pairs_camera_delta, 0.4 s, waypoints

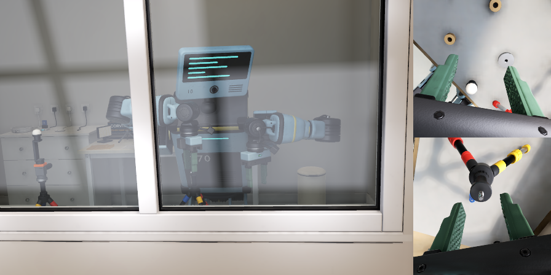R -58 111 1636, 4 98 17, 48 13 -87, 44. L 188 168 1653, 6 99 16, -81 14 -57, 58. Base. Camera 643, -4 -98 -17

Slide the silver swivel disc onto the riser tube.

R: position x=-121 y=+81 z=-49 rotation rx=-1.0 ry=-26.7 rz=-4.8 grip=+10 | L: position x=-78 y=+126 z=+18 rotation rx=+0.1 ry=-0.1 rz=+0.5 | base forward=+0 left=+0 turn_left=+0.0
